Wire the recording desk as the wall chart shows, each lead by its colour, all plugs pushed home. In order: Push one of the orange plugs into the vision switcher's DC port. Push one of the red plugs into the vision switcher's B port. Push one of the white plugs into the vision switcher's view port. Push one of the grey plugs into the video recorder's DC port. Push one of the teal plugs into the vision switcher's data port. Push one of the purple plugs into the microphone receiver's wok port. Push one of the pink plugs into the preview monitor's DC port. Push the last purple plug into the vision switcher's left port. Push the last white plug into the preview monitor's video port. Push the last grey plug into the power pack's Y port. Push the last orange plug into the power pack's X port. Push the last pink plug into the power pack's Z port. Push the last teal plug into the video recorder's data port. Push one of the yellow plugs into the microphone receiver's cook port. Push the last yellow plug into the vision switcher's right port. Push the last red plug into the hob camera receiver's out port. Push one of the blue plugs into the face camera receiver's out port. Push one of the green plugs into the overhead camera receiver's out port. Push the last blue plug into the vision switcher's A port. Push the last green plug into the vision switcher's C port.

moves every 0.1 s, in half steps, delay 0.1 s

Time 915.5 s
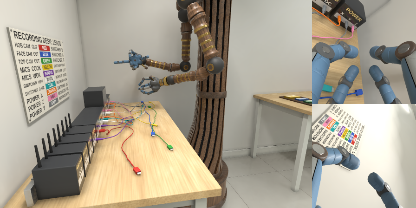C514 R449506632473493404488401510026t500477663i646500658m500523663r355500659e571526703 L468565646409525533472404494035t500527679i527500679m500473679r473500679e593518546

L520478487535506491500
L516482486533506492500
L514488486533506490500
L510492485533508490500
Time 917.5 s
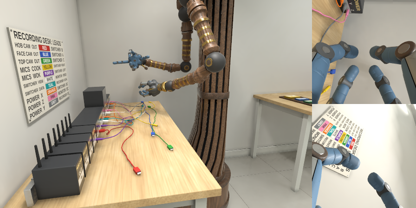C514 R451506612475493403488401510026t500477663i646500658m500523663r355500659e571526686 L471566618421516559449431449035t500527679i527500679m500473679r473500679e583512499

B486555512
B487552511
L501500506 B488545509
B491536508
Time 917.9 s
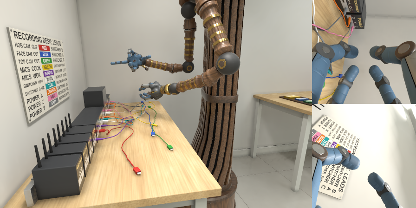C514 R453506586478493403488401509026t500477663i646500658m500523663r355500659e571526668 L474566593419515557450431447035t500527679i527500679m500473679r473500679e588512481

B494524505
L500500506500500500500 B497510502
hold
L501498508
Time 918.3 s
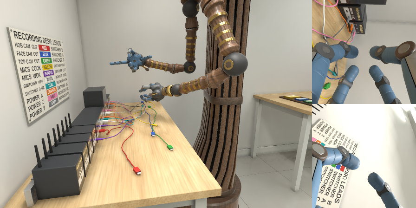C514 R455506576479493402488401509026t500477663i646500658m500523663r355500659e572526656 L476566583418515556451431447035t500527679i527500679m500473679r473500679e591512470

L502498504
hold
hold
hold
